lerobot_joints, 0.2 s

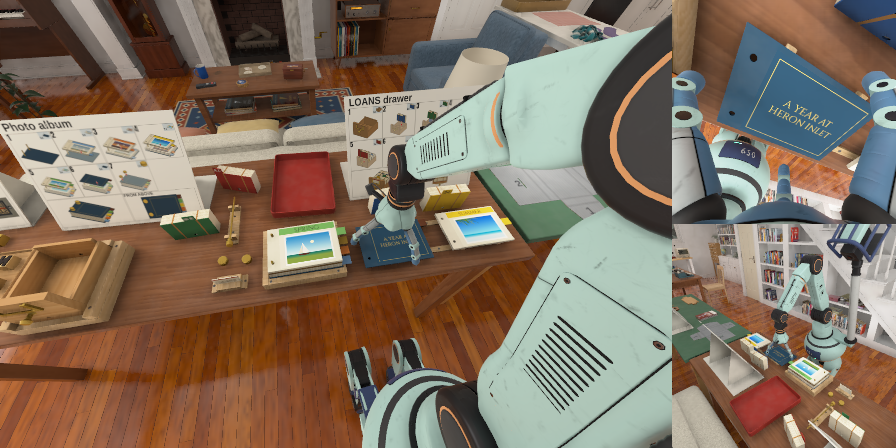R joints 0 5 124 0 41 91, 349 1 888, -1 0 -100, -1 -100 0, 142, tips 0 -94 140, 81 47 140, -81 47 140. Torso joints 183. Base. Head -10 55. Camera 49 197 1421, 57 -10 -82, -17 -98 0
{"j1.pos": -0.2, "j2.pos": 4.9, "j3.pos": 123.9, "j4.pos": -0.1, "j5.pos": 41.1, "j6.pos": 90.9, "grip.pos": 100, "thumb_x.pos": 0.0, "thumb_y.pos": -93.8, "thumb_z.pos": 139.6, "index_x.pos": 80.6, "index_y.pos": 46.6, "index_z.pos": 139.7, "middle_x.pos": -81.3, "middle_y.pos": 46.7, "middle_z.pos": 139.9, "t1.pos": 182.6, "forward.pos": 0.0, "left.pos": 0.0, "turn_left.pos": 0.0, "pan.pos": -10.0, "tilt.pos": 55.0}

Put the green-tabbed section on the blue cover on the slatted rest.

{"j1.pos": -0.7, "j2.pos": 1.6, "j3.pos": 121.7, "j4.pos": -0.2, "j5.pos": 46.7, "j6.pos": 91.6, "grip.pos": 100, "thumb_x.pos": 0.0, "thumb_y.pos": -93.8, "thumb_z.pos": 139.6, "index_x.pos": 81.2, "index_y.pos": 46.5, "index_z.pos": 140.0, "middle_x.pos": -81.6, "middle_y.pos": 47.0, "middle_z.pos": 139.7, "t1.pos": 182.6, "forward.pos": 0.0, "left.pos": 0.0, "turn_left.pos": 0.0, "pan.pos": -10.0, "tilt.pos": 54.9}
